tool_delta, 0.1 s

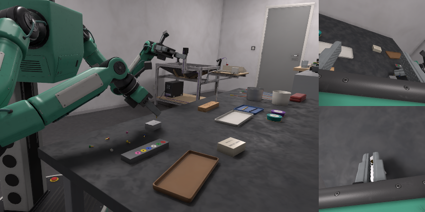R -2 220 763, 66 69 30, 42 0 -91, 6. L 74 25 1081, 55 7 -83, -80 -26 -55, 110. Camera 1081, 1 25 97, 100 -4 0

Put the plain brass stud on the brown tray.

R503525492494500506499 L500500500500500500500
